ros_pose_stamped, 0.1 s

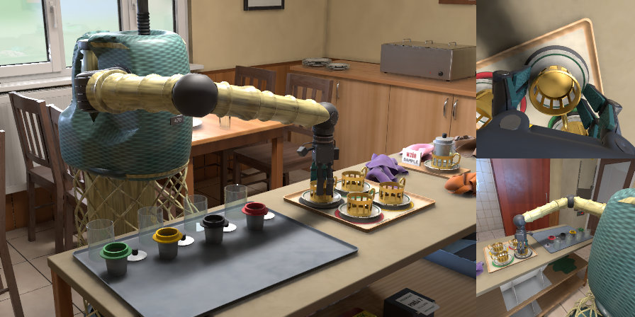R 677 171 52, 0 0 -100, -70 71 0, 92. Base. Camera 1636 -1311 669, -63 72 -29, 75 66 -1
pose: {position: {x: 0.6775, y: 0.1709, z: 0.0524}, orientation: {x: 0.379, y: -0.925, z: 0.000, w: 0.002}}
gripper: {position: 0.0918}
base: {forward: 0.0000, left: 0.0000, turn_left: 0.000}

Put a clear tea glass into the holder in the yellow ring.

pose: {position: {x: 0.6776, y: 0.1709, z: 0.0554}, orientation: {x: 0.380, y: -0.925, z: 0.000, w: 0.001}}
